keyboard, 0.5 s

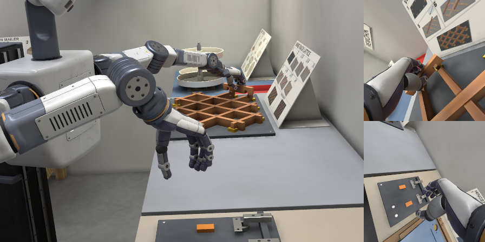R -23 374 896, 0 100 0, 80 0 60, 50, tips 15 14 125, 21 79 126, 4 79 125, -12 80 122, -27 82 109. L 208 532 2129, 15 93 32, -83 30 -47, 7, tips 22 -58 115, 24 -83 126, 2 -78 126, -13 -83 122, -28 -85 109. Base. Camera 598, -2 30 95, 100 6 0

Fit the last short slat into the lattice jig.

L> f11 x7
